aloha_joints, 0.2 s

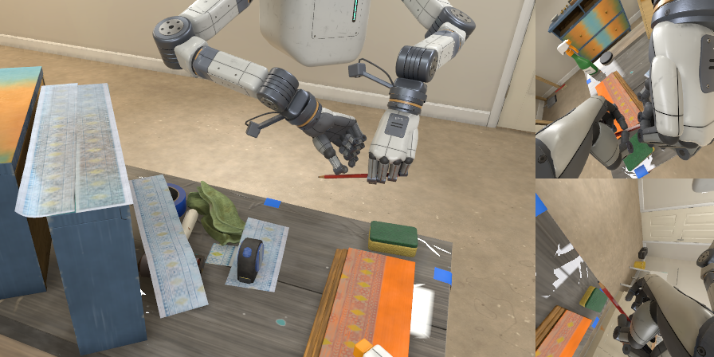R joints 36 59 -50 98 108 -54 -130, 449 -153 162, 65 33 -69, -57 81 -16, 15, tips 18 26 107, 17 68 107, 6 43 75, -10 40 66, -21 39 60. L joints 69 -3 -78 58 63 -64 13, 490 -125 159, -17 10 -98, -66 72 19, 0, tips 18 -35 106, 19 -52 108, 6 -44 68, -10 -41 60, -21 -40 54. Torso joints 488. Camera 1105 -646 612, -78 37 -51, 41 91 4
[1.212, -0.044, -1.354, 1.018, 1.101, -1.116, 0.227, 0.00, 0.018, -0.035, 0.106, 0.019, -0.052, 0.108, 0.006, -0.044, 0.068, -0.010, -0.041, 0.060, -0.021, -0.040, 0.054, 0.628, 1.038, -0.866, 1.718, 1.876, -0.946, -2.273, 0.15, 0.018, 0.026, 0.107, 0.017, 0.068, 0.107, 0.006, 0.043, 0.075, -0.010, 0.040, 0.066, -0.021, 0.039, 0.060, 0.488]

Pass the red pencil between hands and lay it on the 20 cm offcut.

[1.211, -0.043, -1.354, 1.018, 1.101, -1.115, 0.227, 0.00, 0.018, -0.037, 0.105, 0.020, -0.050, 0.107, 0.006, -0.044, 0.068, -0.010, -0.041, 0.060, -0.021, -0.040, 0.054, 0.628, 1.037, -0.865, 1.714, 1.877, -0.946, -2.275, 0.15, 0.018, 0.026, 0.106, 0.017, 0.068, 0.107, 0.006, 0.044, 0.074, -0.010, 0.041, 0.066, -0.021, 0.039, 0.060, 0.488]
